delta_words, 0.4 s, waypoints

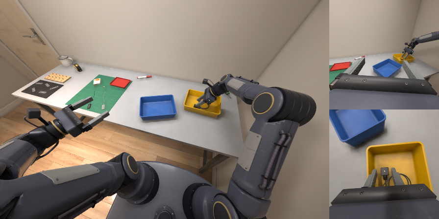R 228 554 500, -47 87 17, 34 0 94, 41. L -273 341 284, 63 7 78, 78 2 -63, 110. Camera 624, 0 78 62, 100 0 0

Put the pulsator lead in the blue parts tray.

R left 6 down 43 away 2 tipaway 0 L near 1 tipaway 0
